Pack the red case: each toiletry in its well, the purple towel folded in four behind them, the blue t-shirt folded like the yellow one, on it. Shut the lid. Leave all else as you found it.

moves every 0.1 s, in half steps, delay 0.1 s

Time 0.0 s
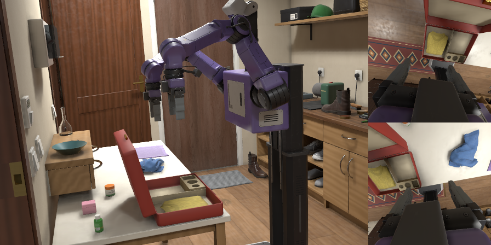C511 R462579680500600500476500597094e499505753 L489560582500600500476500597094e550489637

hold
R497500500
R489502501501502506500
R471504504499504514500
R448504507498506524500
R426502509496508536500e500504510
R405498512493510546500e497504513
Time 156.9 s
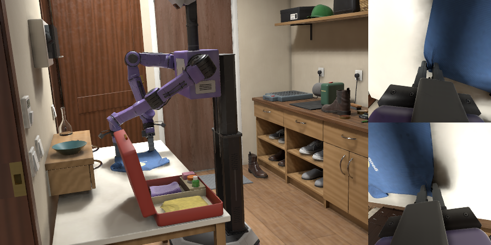C511 R442650807508595469477532592022e422516834 L394650795495598520524521405022e459564738

R497456510 L513456503e491494457
R500450510 L517448504e492492452
R499458507 L515456504
R499474504
L503488503
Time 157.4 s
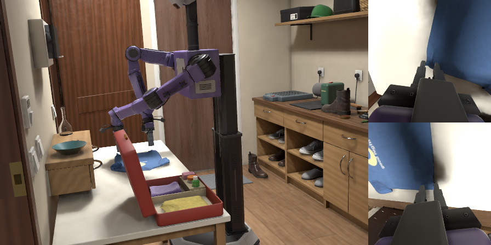C511 R441642809507595470477531592022e424507837 L397642796494598520524521405022e457562730

hold
R500500500
hold
R500500500500500500503 L501500498500500500503
R500498500503498500500 L501498498498498499500
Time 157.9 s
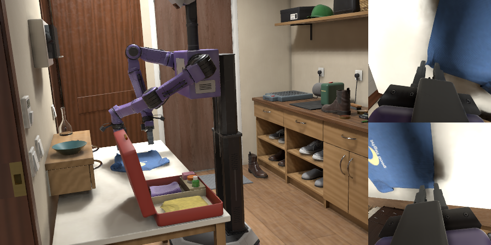C511 R441641809507595470477531592022e424507837 L397641796495598520524521405023e457562729

R501496498504496501503 L502498494498494499500
R502492494506492502500 L505492488497488497500
R504490493509490505500 L506490479495482496503
R505486491512486505500 L509484474491474495500
R506482489515482507505 L510482469489470494503
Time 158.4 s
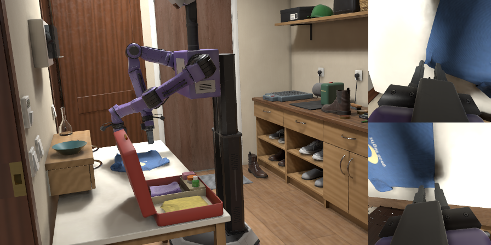C511 R442640809507596474472527592027e426503830 L398640794495598517531518407028e457561727

R507480488516478508500 L511480465489464494500
R507478488518476510503 L513478462489462494503e495490468
R508476484518472510500 L517476457488458493500e497490466
R507476482516474508500 L516476459489460491500
R505484488513480506500e533480463 L511484470492470494500
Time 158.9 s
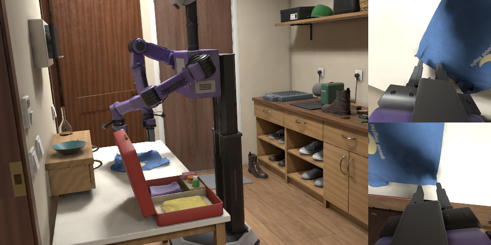C511 R443635806504599487455513588035e437496813 L400635786496600508556509418034e456558720

Re508492494
hold
Re485502521
Re483502527
hold
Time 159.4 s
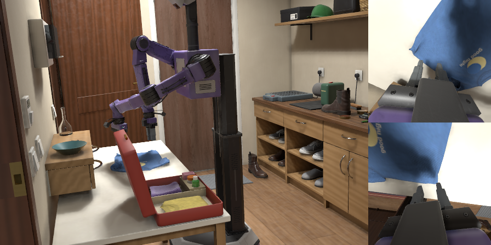C511 R443634805503600492449509586035e437495814 L401634783497600505564506424034e455557719

Re483502527
L500498500
Re481504533
Re481506533 L500500500
Re477508541
